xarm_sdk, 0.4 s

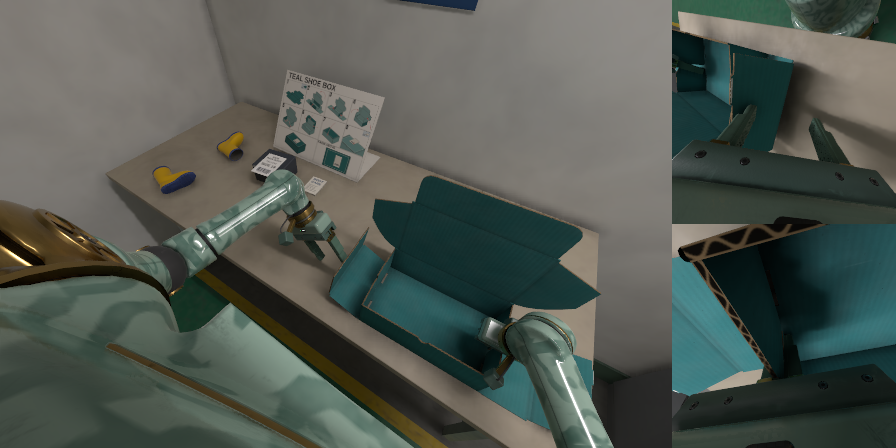R 462 -143 807, 30 2 -95, -6 100 0, 3. L 406 274 877, 2 -58 -82, -4 82 -58, 75. Base. Head 35 50. Camera 102 45 1456, 53 37 -77, 57 -82 0
right.set_servo_cartesian([462.1, -143.3, 806.8, -179.9, 17.6, -176.6])
right.set_gripper_position(23)
left.set_servo_cartesian([406.1, 273.7, 877.4, -144.9, -0.4, -177.3])
left.set_gripper_position(576)
base.move(0.0, 0.0, 0.0)
head.move(35.0, 49.9)

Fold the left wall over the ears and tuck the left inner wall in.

right.set_servo_cartesian([461.4, -143.2, 804.0, -179.9, 17.4, -176.3])
right.set_gripper_position(35)
left.set_servo_cartesian([410.3, 199.0, 889.4, -141.1, -0.7, -177.3])
left.set_gripper_position(578)
base.move(0.0, 0.2, 0.0)
